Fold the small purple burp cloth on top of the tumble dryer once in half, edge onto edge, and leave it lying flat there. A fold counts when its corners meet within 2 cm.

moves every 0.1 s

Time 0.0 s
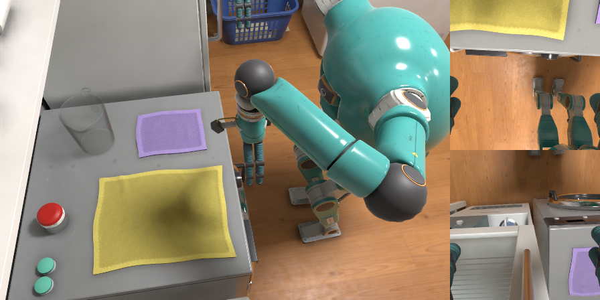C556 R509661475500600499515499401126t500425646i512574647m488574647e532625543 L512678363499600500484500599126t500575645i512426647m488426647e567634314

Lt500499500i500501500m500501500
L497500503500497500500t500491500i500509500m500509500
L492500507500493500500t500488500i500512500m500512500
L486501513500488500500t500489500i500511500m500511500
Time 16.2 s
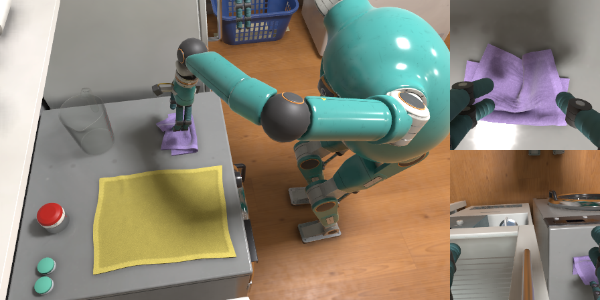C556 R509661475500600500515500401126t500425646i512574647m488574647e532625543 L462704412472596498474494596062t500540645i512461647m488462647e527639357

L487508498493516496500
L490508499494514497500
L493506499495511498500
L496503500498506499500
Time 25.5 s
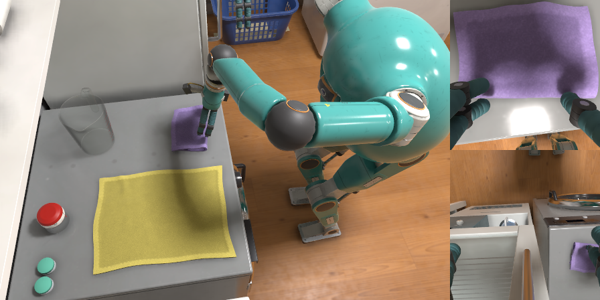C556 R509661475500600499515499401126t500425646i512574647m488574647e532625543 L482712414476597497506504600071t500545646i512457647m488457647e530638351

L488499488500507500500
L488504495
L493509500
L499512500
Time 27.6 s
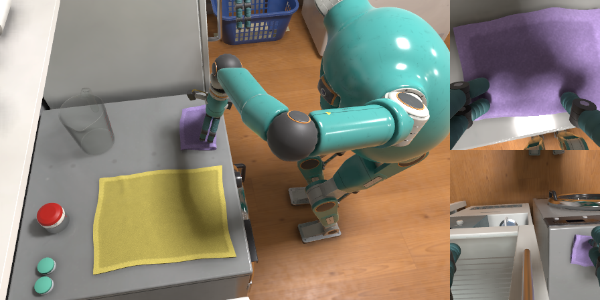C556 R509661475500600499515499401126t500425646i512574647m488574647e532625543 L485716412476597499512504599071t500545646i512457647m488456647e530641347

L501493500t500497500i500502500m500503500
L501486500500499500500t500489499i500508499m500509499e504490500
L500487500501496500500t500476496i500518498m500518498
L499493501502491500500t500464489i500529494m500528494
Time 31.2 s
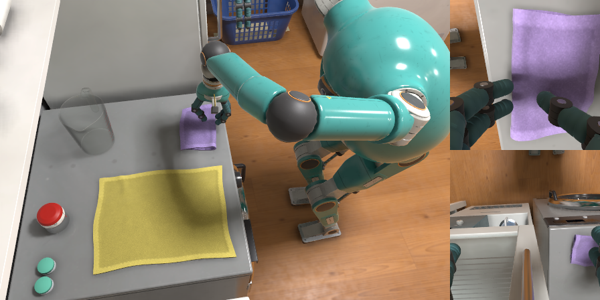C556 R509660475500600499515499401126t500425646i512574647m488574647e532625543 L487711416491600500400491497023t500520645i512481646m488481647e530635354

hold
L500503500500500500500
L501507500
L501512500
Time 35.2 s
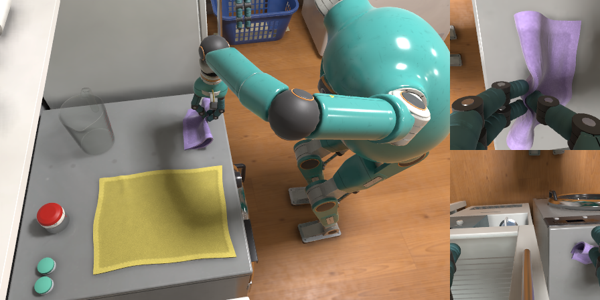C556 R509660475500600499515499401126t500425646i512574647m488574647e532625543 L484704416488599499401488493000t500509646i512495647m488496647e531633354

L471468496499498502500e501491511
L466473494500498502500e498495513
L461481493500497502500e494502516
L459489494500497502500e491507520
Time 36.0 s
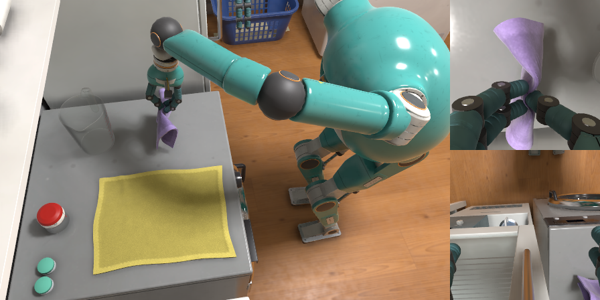C556 R509661475500600500515500401126t500425646i512574647m488574647e532625543 L455691411483598498402483487000t500509646i512496647m488496647e526635368

L491500498
hold
hold
hold
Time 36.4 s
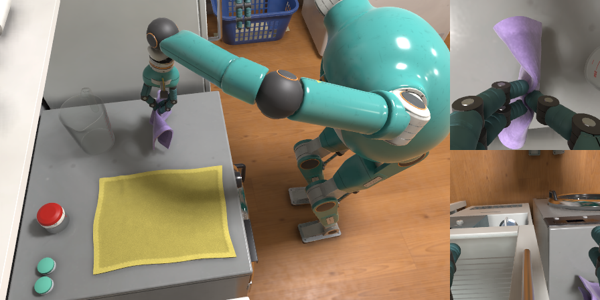C556 R509661475500600499515499401126t500425646i512574647m488574647e532625543 L453691410481598497403481486000t500509646i512496647m488496647e525636369

hold
hold
hold
hold
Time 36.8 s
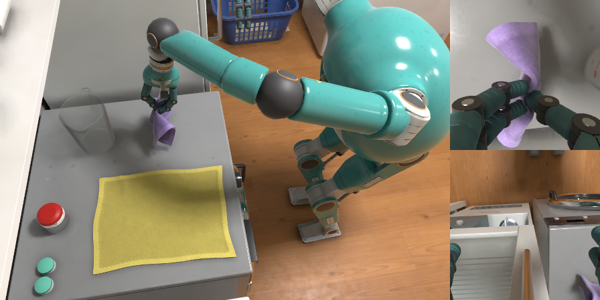C556 R509661475500600499515499401126t500425646i512574647m488574647e532625543 L453691410481598497403481486000t500509646i512496647m488496647e525636369

hold
hold
hold
hold
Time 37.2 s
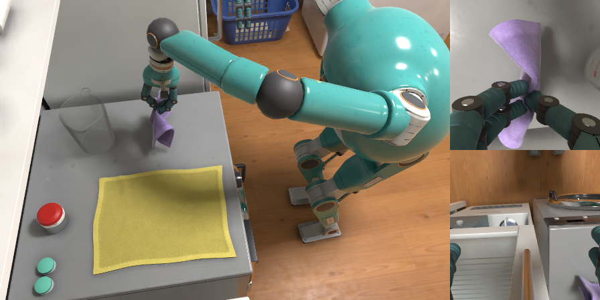C556 R509661475500600499515499401126t500425646i512574647m488574647e532625543 L453691410481598497403481486000t500509646i512496647m488496647e525636369

hold
hold
hold
hold
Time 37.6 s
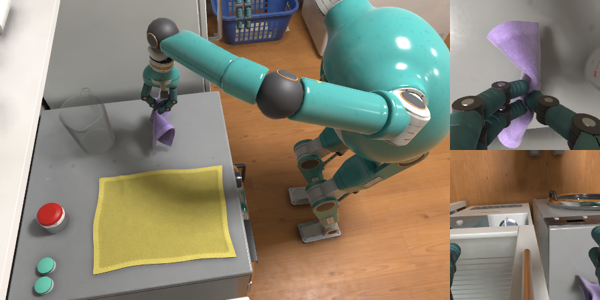C556 R509661475500600499515499401126t500425646i512574647m488574647e532625543 L453691410481598497403481486000t500509646i512496647m488496647e525636369

hold
hold
L504504501500500501500
L509507501500499502500
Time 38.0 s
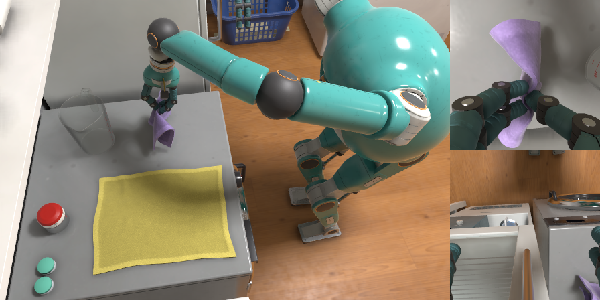C556 R509661475500600499515499401126t500425646i512574647m488574647e532625543 L454692410481598497403480486000t500509646i512496647m488496647e526636368

L515509502500499503500
L521510503499500505500
L526511503499500506500
L528511503499500508500
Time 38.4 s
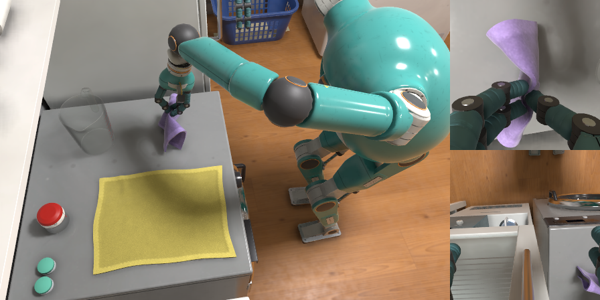C556 R509661475500600499515499401126t500425646i512574647m488574647e532625543 L462696412474596496405473485000t500509646i512496647m488496647e529632361

L529514504499500510500
L531515505499500511500i500526484
L530518504498500510500
L528520503498500510500
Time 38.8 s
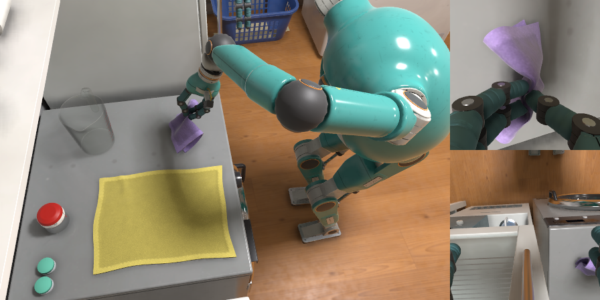C556 R509661475500600499515499401126t500425646i512574647m488574647e532625543 L474702413458591494410458486000t500509646i512496647m488496647e533628355

L525522503499500510500e502496502
L522522503499500509500e500497505
L519520503499500508500
L517519502499500507500
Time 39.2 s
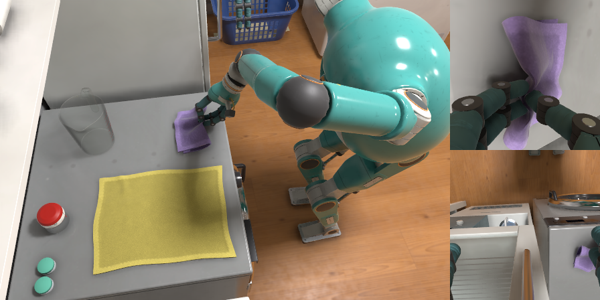C556 R509661475500600499515499401126t500425646i512574647m488574647e532625543 L483711415446584492417445488000t500509646i512496647m488496647e533627356

L514514501
L510509501
L505504501
hold
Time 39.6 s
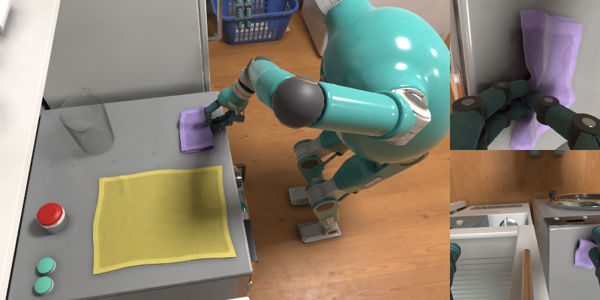C556 R509661475500600499515499401126t500425646i512574647m488574647e532625543 L488715415443582492419443488000t500509646i512496646m488496647e532628358

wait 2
Lt500465477i500525485
Lt500474484i500516490m500518489
Lt500494495i500499497m500499497
Lt500509499i500487500m500486500
Lt500512500i500485501m500484500
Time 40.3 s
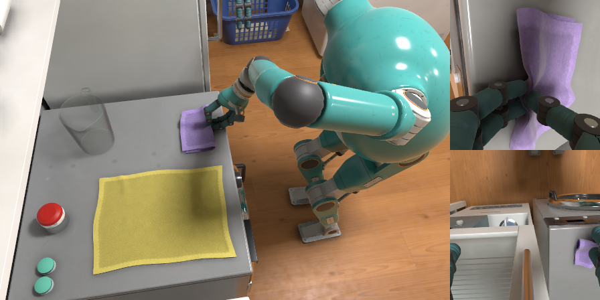C556 R509661475500600499515499401126t500425646i512574647m488574647e532625543 L488715416443582492419443488000t500510645i512492645m488493646e532628358

Lt500513501i500485502m500485501
Lt500506500i500493500m500493500
Lt500501500i500499500m500499500
L501499500t500503500i500497500m500497500
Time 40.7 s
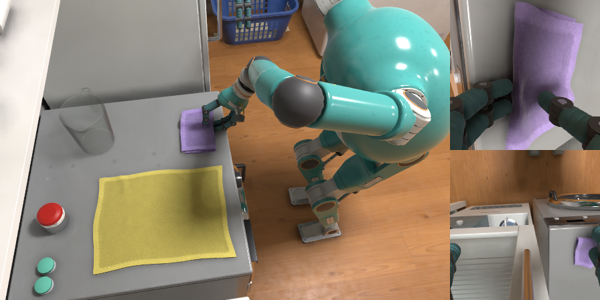C556 R509661475500600499515499401126t500425646i512574647m488574647e532625543 L488715416443582492419443488025t500521645i512480646m488480646e532628358

L505495500
L509490501t500504500i500496500m500496500
L515482502t500505500i500495500m500495500e509486501
L521474502e514479500
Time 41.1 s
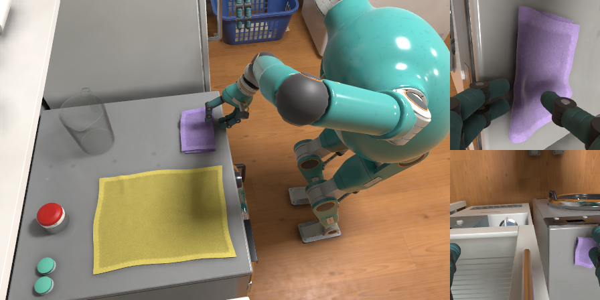C556 R509661475500600499515499401126t500425646i512574647m488574647e532625543 L492711416443582492419443488033t500525645i512476647m488476646e534625357

L527468503t500507500i500493500m500493500e514483495
L529465504t500504500i500496500m500496500e510493490
L526470503t500506500i500494500m500494500e506499491
L520477503499500500500e502501494
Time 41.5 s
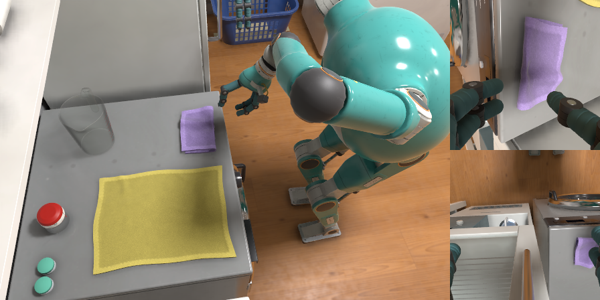C556 R509661475500600500515499401126t500425646i512574647m488574647e532625543 L503697418443582492419443488045t500531646i512470647m488470647e539620354

L511487502e500502497
Lt500501500
hold
hold
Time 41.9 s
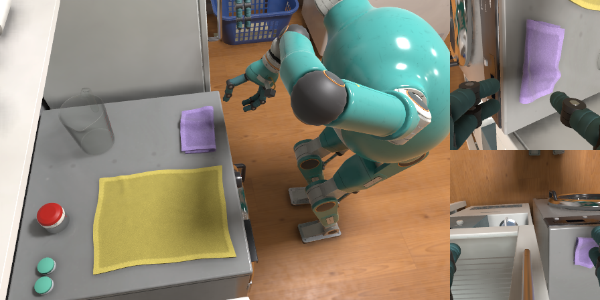C556 R509661475500600499515499401126t500425646i512574647m488574647e532625543 L506694418443582492419443488050t500534645i512467647m488467647e539621353

hold
L497500500499503499500t500504500i500496500m500496500
L494500500497508498500t500507500i500493500m500493500
L490501499495512497500
